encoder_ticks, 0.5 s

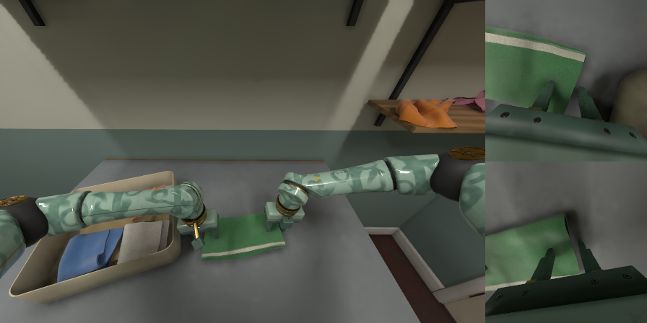R joints 95 30 -119 102 -114 64 52, 437 -116 19, 0 12 -99, 8 -99 -12, 46. L joints 73 38 -93 110 92 -86 105, 407 118 18, 1 -13 -99, -10 99 -13, 45. Torso joints 334. Base. Head 0 40. Camera 152 0 560, 77 0 -64, 0 -100 0
3124,2390,698,3213,746,2780,2641,46,2881,2478,987,3300,3098,1065,3246,45,334,0,0,2048,2049,2503

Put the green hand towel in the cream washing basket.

3119,2366,705,3205,743,2786,2655,46,2883,2451,984,3286,3098,1060,3261,46,334,0,0,2048,2049,2503
